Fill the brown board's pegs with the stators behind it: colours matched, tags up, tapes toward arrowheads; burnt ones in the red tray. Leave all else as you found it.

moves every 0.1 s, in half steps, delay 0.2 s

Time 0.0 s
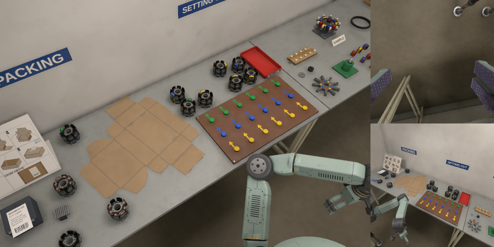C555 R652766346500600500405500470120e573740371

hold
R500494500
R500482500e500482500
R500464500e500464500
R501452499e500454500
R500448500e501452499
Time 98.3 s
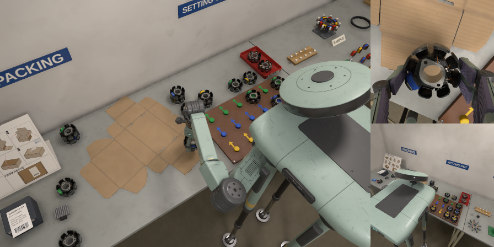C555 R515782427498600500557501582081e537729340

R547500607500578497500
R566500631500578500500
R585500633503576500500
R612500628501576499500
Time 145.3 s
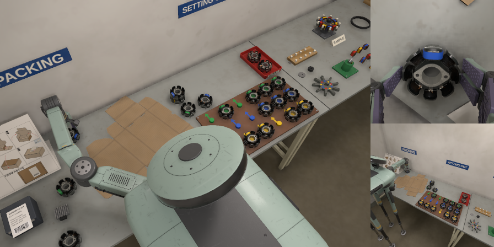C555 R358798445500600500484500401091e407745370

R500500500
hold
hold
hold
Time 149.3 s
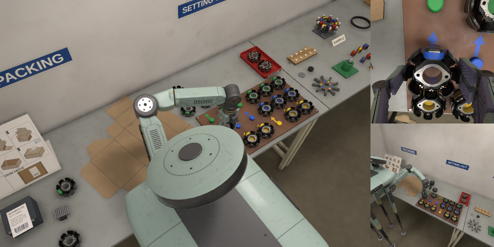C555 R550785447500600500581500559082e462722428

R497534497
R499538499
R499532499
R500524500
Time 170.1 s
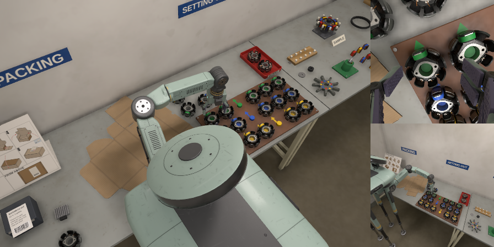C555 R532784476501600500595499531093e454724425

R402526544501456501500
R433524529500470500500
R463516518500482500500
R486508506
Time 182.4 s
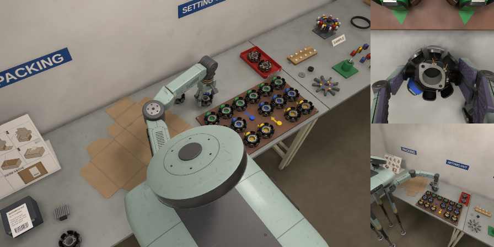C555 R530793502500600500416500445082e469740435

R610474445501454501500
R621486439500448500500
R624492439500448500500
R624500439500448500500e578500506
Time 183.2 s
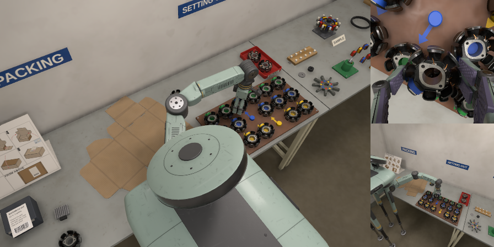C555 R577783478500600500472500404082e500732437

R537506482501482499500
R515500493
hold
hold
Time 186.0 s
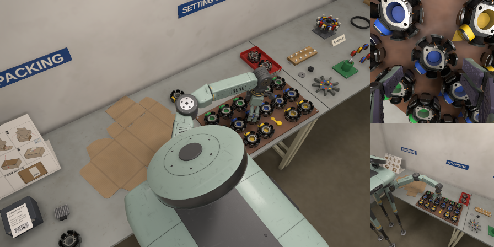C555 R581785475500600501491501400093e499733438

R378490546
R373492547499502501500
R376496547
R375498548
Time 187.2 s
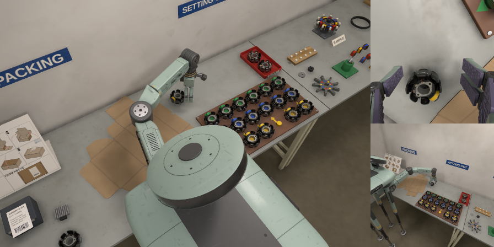C555 R504785504500600500489500401093e456734429

R465516513
R486508506
hold
hold
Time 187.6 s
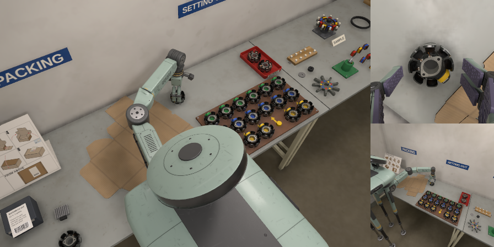C555 R491790509500600500489500401093e452738428

hold
hold
R503500500
hold
hold
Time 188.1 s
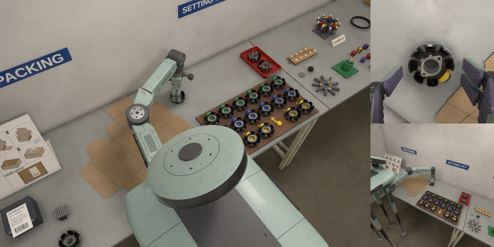C555 R491790509500600500489500401093e453737428

hold
R500520500
R500538500
R500542500
R500532500
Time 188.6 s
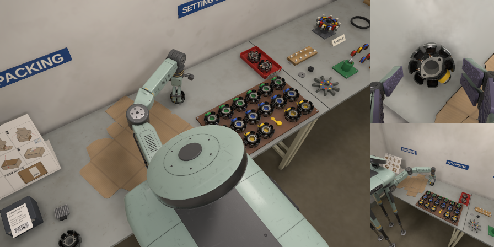C555 R492793509500600500489500401093e452739428

R500518500
hold
hold
hold
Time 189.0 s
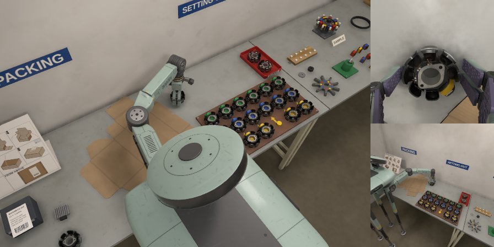C555 R492798509500600500489500401093e452742428

R500500500499500499479
hold
R500500500500500500500
hold
hold
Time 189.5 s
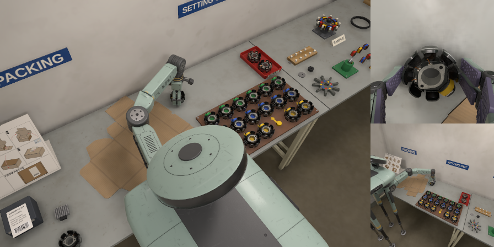C555 R492798509500600500489500401082e452742428

hold
hold
hold
R500490500
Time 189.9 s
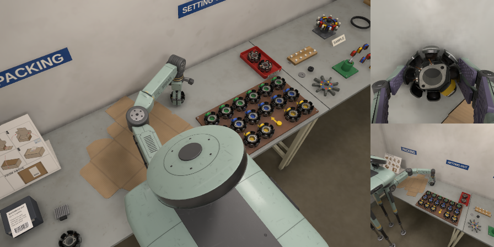C555 R492798509500600500489500401082e452742428

R500472500
R513448496500504500500
R534430488500512500500
R563436478500524500500
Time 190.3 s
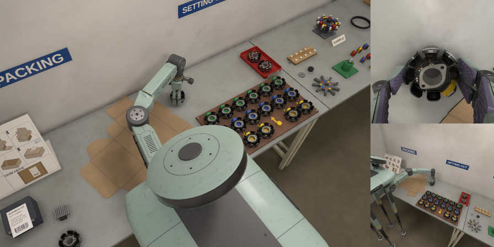C555 R491796509500600500489500401081e452741428

R594456466500536500500
R615474459500544500500
R621486456499546501500
R628492454500548500500
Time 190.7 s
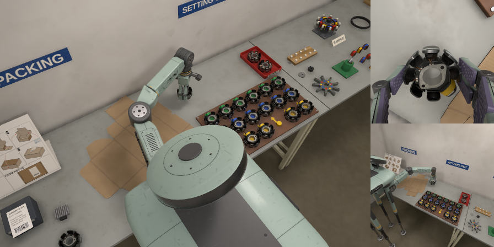C555 R508784504500600500468500405081e458734430

R625494454500546500500
R625494454500546500500
R624494456500546500500
R622496457499548499500
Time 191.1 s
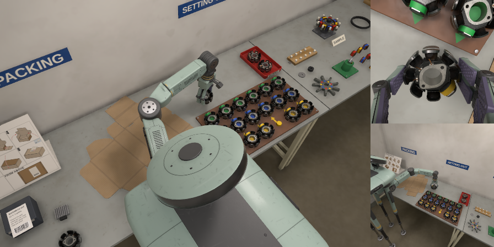C555 R535782494500600500437500422081e471733434

R625496454499548499500
R624498456501546499500
R628500454501548499500
R625500454500546500500
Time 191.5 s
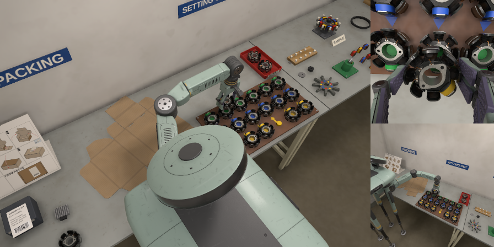C555 R562782484500600499414499449081e489733438

R621500456500546500500
R621502456501546499500
R625504454501548499500
R622504457501546499500
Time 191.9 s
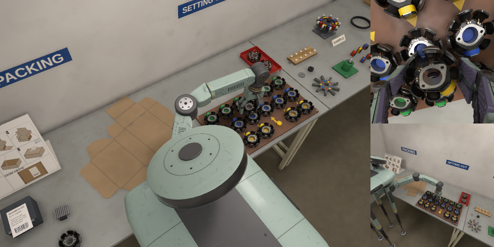C555 R589782474499600499401499483081e512734436

R615504459501544499500
R598506465501538499500
R570506474501526499500
R535504490501512499500
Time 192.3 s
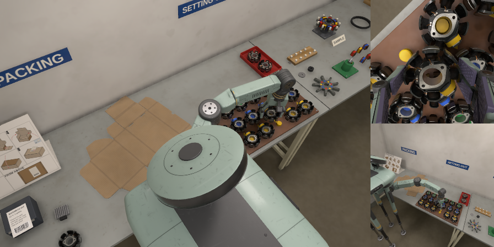C555 R615784465500600500402500518081e536736428

R513500498
R501498501500500500500
hold
hold
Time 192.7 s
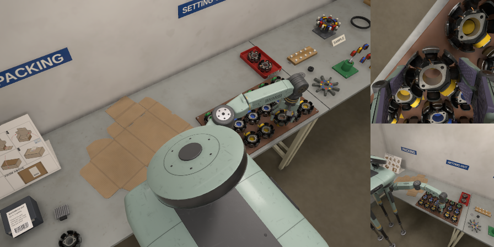C555 R623785463500600500403500526081e541736425

R501516499
R501534499
R501540499500502500500
R500532500
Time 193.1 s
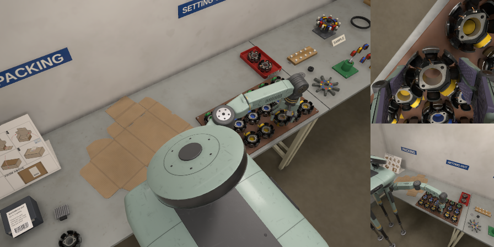C555 R623788462500600500403500526081e541738426

R500524500
R500518500
R501512499
hold
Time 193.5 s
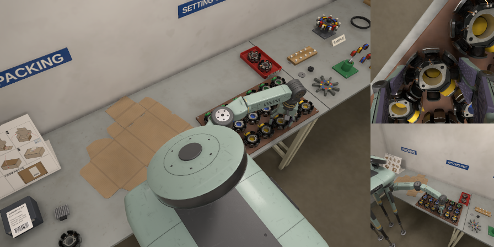C555 R623794463500600501404500527081e540741427

hold
R500502497500500500511
hold
hold
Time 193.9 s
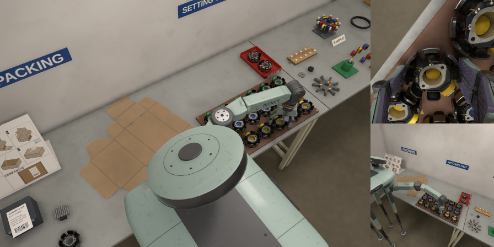C555 R623795463500600501404500527082e540741427

R500500500
hold
hold
R500490500
R500470500
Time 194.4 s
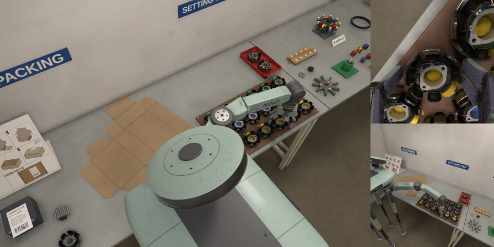C555 R623795462500600500404500527093e540742427

R500448500
R500430500
R494418494
R481416482
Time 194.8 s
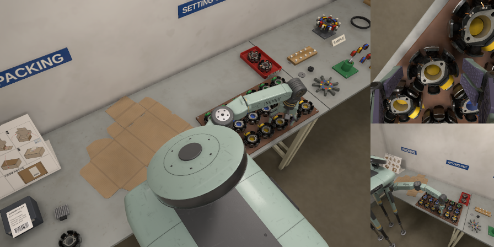C555 R623790463500600500404500527093e541739426

R458424465
R436442443
R428466439
R443486450e430498526
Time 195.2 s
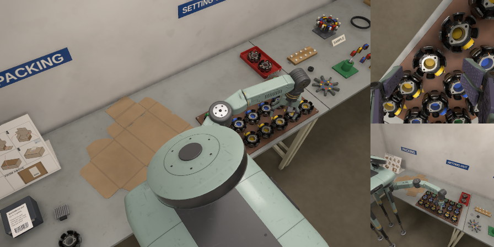C555 R619772458500600501404500527093e536730427

R466500469e461506515
R484504485
R496502496
hold
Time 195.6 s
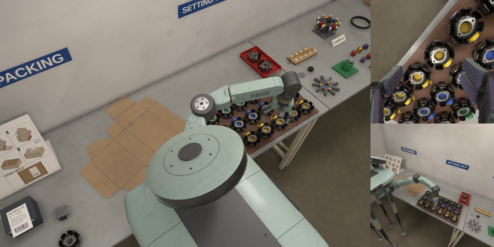C555 R606768448500600501404500527093e519727433

hold
hold
hold
hold
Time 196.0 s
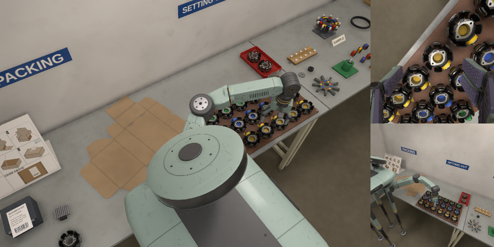C555 R606768447500600500404500527093e519727433

hold
hold
hold
hold
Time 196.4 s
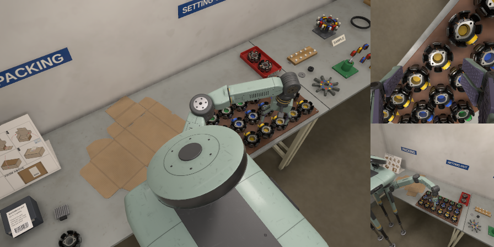C555 R606768447500600500404500527093e519727433

hold
hold
hold
hold
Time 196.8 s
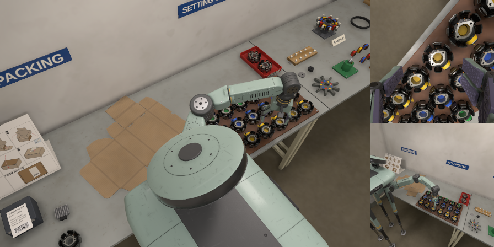C555 R606768447500600500404500527093e519727433

done
